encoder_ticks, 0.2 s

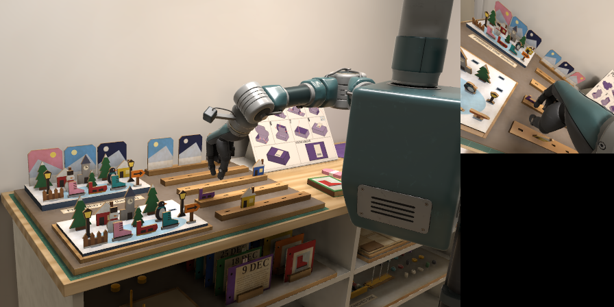R joints 92 50 -94 125 -129 92 -82, 506 -144 934, 2 -1 -100, 92 -39 2, 7, tips 15 31 124, 16 63 126, 6 43 74, -10 40 66, -22 40 59. Torso joints 642. Base. Camera -88 752 1280, 51 -82 -27, -84 -54 6
3089,2623,973,3467,580,3095,1114,7,15,31,124,16,63,126,6,43,74,-10,40,66,-22,40,59,642,0,0,2048

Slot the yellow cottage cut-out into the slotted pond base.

3069,2724,959,3534,555,3061,1093,7,15,31,124,16,62,126,6,43,74,-10,40,65,-21,39,60,642,0,0,2048
